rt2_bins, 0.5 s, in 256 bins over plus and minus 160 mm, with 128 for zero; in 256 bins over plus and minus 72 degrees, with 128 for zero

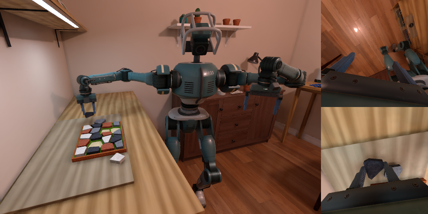R 39 -690 73, 0 0 -100, -30 95 0, 51. L 357 223 186, -1 0 -100, -50 -87 0, 110. Base. Camera 1005 -291 462, -93 6 -36, 7 100 -1

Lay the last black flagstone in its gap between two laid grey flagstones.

0 194 208 131 128 128 128 156 128 128 128 128 128 128 0 128 128 128
